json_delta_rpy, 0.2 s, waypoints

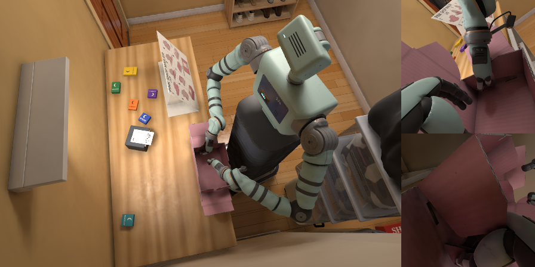R 379 -44 27, 51 -26 -82, 34 94 -9, 0, tips 11 30 104, 17 39 104, 2 41 103. L 367 93 111, 6 -12 -99, -33 94 -13, 52, tips 13 -7 105, 17 -71 105, 3 -73 105. Base. Camera 539 344 1300, -14 -35 -93, -90 43 -2

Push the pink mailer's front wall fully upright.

{"right": {"position": {"x": 0.8, "y": -1.7, "z": -8.3}, "rotation": {"roll": -0.1, "pitch": 0.5, "yaw": -0.1}, "thumb": {"thumb_x": 6.0, "thumb_y": 30.7, "thumb_z": -16.0}, "index": {"index_x": -1.7, "index_y": -19.1, "index_z": -11.5}, "middle": {"middle_x": 2.2, "middle_y": -7.5, "middle_z": -4.0}}, "left": {"position": {"x": -53.8, "y": 13.5, "z": 0.8}, "rotation": {"roll": -3.2, "pitch": -0.2, "yaw": 5.0}, "grip": 0.61, "thumb": {"thumb_x": 0.0, "thumb_y": 1.0, "thumb_z": 0.0}, "index": {"index_x": 1.0, "index_y": 0.0, "index_z": 0.0}, "middle": {"middle_x": 0.0, "middle_y": 1.0, "middle_z": 0.0}}, "base": {"forward": 0.2, "left": 0.0, "turn_left": 0.0}}
